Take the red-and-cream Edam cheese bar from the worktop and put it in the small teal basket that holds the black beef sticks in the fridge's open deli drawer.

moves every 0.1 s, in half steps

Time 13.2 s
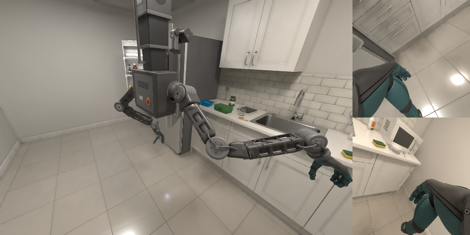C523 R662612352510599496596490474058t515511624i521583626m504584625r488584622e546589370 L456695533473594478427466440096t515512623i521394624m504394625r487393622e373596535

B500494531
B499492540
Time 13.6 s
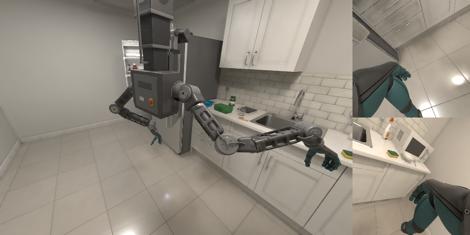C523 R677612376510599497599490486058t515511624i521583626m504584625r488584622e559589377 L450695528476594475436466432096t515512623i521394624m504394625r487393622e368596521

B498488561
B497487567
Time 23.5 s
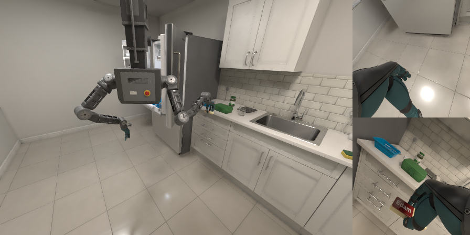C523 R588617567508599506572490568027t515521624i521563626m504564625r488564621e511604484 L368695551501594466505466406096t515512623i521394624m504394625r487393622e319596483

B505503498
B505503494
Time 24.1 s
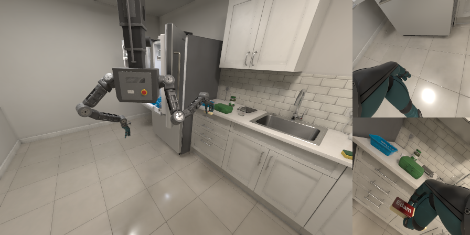C523 R585617563508599506578490562027t514521624i521563626m504564625r488564621e503604487 L364695564499594466498466406096t515512623i521394624m504394625r487393622e310596499

B538529452
B542534446
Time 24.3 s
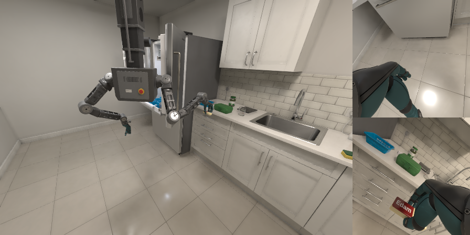C523 R581616558509599505582490556027t514521624i521563626m504564625r488564621e494604489 L361696577496594466490466407096t515512623i521394624m504394625r487393622e303596515

B545539441
B546544438
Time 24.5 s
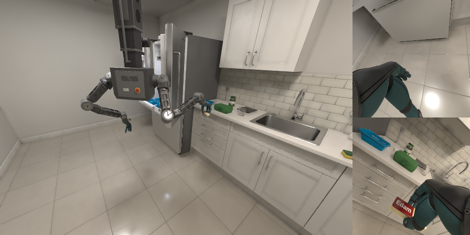C523 R574616554509599504587490548027t514521624i521563626m504564625r488564621e482604493 L357695593493594466482466408096t515512623i521394624m504394625r487393622e294596535

R500500500498500499500 B547549435
B545552433
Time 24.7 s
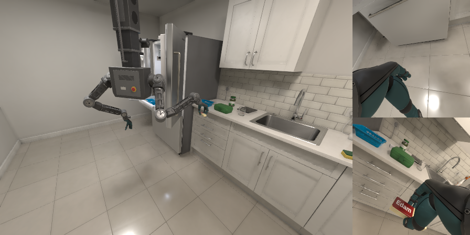C523 R565617549510599503591490539027t514521624i521563626m504564625r488564621e468604497 L353695609489594467473466410096t515512623i521394624m504394625r487393622e285596558

B542554433
B539555434
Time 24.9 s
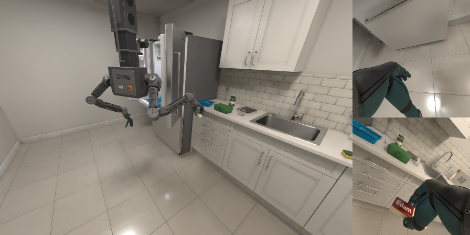C523 R554617544510599502595490530027t514521624i521563626m504564625r488564621e452604502 L349695625486594469464466413096t515512623i521394624m504394625r487393622e277596582

B535555436
B530553439
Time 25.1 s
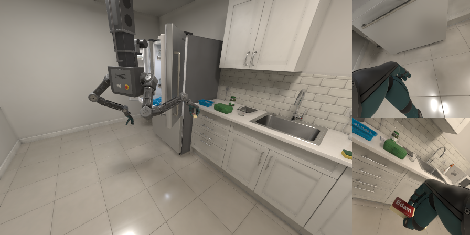C523 R542617539510599501597490520027t514521624i521563626m504564625r488564621e437604508 L346695641483594470455466417096t515512623i521394624m504394625r487393622e270596604

B525550444
B520545451
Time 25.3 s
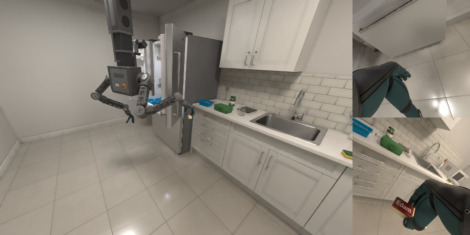C523 R531617535510599500599490512027t514521624i521563626m504564625r488564621e423604513 L344695652481594472449466421096t515512623i521394624m504394625r487393622e265596624

B515539458
R503498499 B511532465
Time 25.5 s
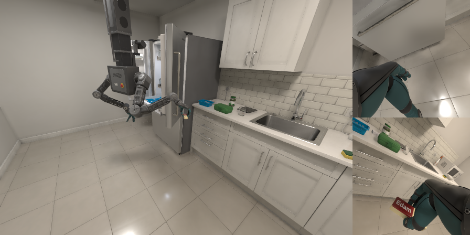C523 R522617533510599499599490506027t514521624i521563626m504564625r488564621e412604518 L343695661479594473444466425096t515512623i521394624m504394625r487393622e262596639

B508525472
B505517481
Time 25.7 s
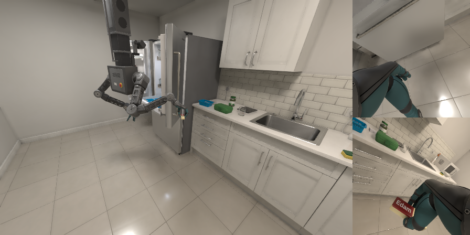C523 R516617531510599499599490502027t514521624i521563626m504564625r488564621e405604521 L342695666478594474441466427096t515512623i521394624m504394625r487393622e260596648

Rm500498500r500499500 B503508491
B502505496
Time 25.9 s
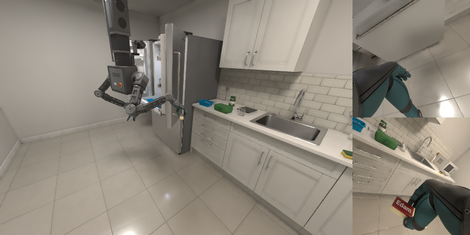C523 R515617531510599499599490501027t514521624i521563626m504564625r487564622e403604522 L342695667478594474441466427096t515512623i521394624m504394625r487393622e260596652

B502512494
B506525487
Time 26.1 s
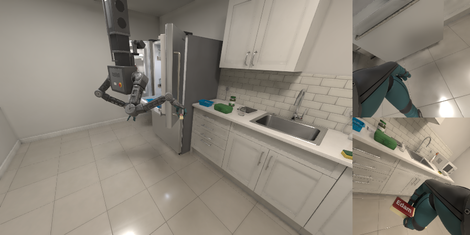C523 R513616530510599498599490500028t514521624i521564626m504564626r487565622e401604523 L341696669478594474440465428096t515512623i521394624m504394625r487393622e259596654

B510538480
B511549474
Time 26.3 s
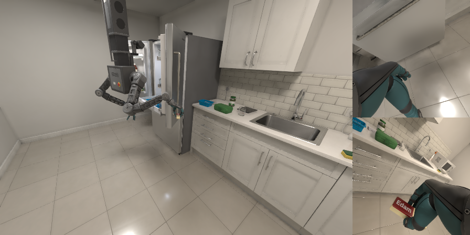C523 R505616534510599498599490497028t514521624i521564626m504564626r487565622e394604529 L338695678477594475437466430096t515512623i521394624m504394625r487393622e256596663

B512556471
B512561469
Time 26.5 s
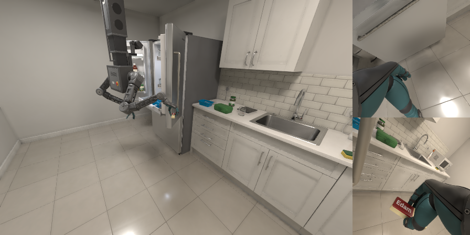C523 R493617537510599498599490492028t514521624i521564626m504564626r487565622e383604537 L333695689475594476434466433096t515512623i521394624m504394625r487393622e251596678

B510562468
B509561468
